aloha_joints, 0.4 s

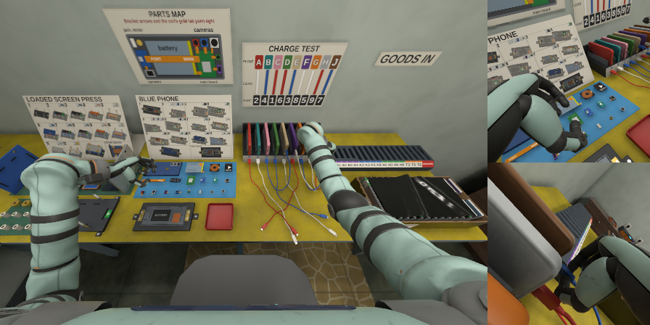R joints 45 13 -2 54 6 -115 127, 576 -368 878, 3 -16 -99, 7 -98 16, 0, tips 16 31 90, 16 44 92, 5 38 52. L joints 4 30 21 124 104 -109 53, 378 284 1012, -8 -57 -82, -99 15 0, 14, tips 14 -21 91, 14 -58 91, 6 -37 62. Torso joints 320. Base. Head 0 49. Camera 98 1 1443, 62 0 -79, 0 -100 0
[0.073, 0.528, 0.374, 2.159, 1.810, -1.908, 0.921, 0.17, 0.014, -0.021, 0.091, 0.014, -0.058, 0.091, 0.006, -0.037, 0.062, 0.787, 0.220, -0.027, 0.945, 0.112, -2.012, 2.219, 0.00, 0.016, 0.031, 0.090, 0.016, 0.044, 0.092, 0.005, 0.038, 0.052, 0.320, 0.000, 0.000, 0.000, -0.003, 0.850]

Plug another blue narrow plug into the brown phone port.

[0.074, 0.528, 0.373, 2.157, 1.809, -1.908, 0.921, 0.18, 0.014, -0.021, 0.091, 0.014, -0.058, 0.091, 0.006, -0.037, 0.062, 0.801, 0.222, -0.030, 0.920, 0.111, -2.000, 2.219, 0.00, 0.018, 0.045, 0.082, 0.020, 0.029, 0.080, 0.005, 0.038, 0.052, 0.320, 0.000, 0.000, 0.000, -0.002, 0.850]
